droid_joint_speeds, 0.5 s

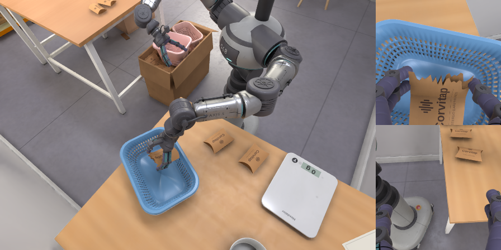R joints 144 19 24 91 25 -73 -23, 313 -46 185, -32 74 -59, 90 43 4, 83, tips 0 -50 96, 8 49 97, -8 49 97. L joints 108 31 73 52 -91 -60 120, 550 251 134, 61 7 -79, 12 -99 0, 52, tips 0 34 96, 8 -29 97, -8 -30 97. Torso joints 158. Camera 569 508 699, -24 -47 -85, -86 50 -3

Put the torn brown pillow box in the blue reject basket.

[0.00, 0.00, 0.00, 0.00, 0.00, 0.00, 0.00, 0.00, 0.000, 0.000, 0.000, 0.000, 0.000, 0.000, 0.000, 0.000, 0.000, -0.41, -0.13, 0.05, -0.19, -0.08, 0.42, -0.15, 0.55, 0.000, 0.000, 0.000, 0.000, 0.000, 0.000, 0.000, 0.000, 0.000, 0.000]
